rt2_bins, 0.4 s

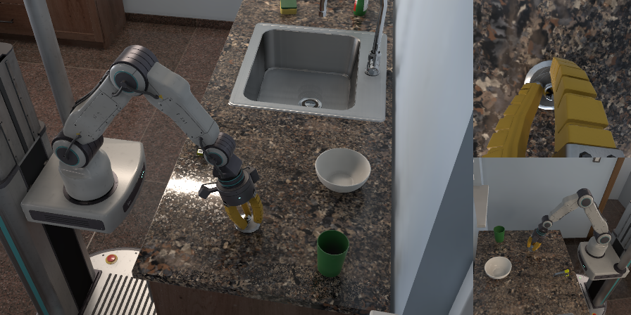R 528 -51 17, 30 -3 -95, 38 -91 15, 23. Camera 710 -963 1132, -16 70 -69, 98 20 -2

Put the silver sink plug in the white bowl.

0 128 128 128 128 128 128 253
